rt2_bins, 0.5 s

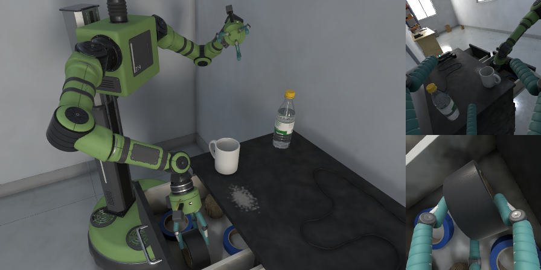R 483 -433 100, 36 -35 -86, -71 -70 -1, 67. L 451 94 507, 25 -96 -11, -94 -27 21, 102. Camera 668 -919 793, -27 80 -55, 95 32 0

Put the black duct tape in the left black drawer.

0 128 128 121 128 128 128 117 128 128 128 128 128 128 0
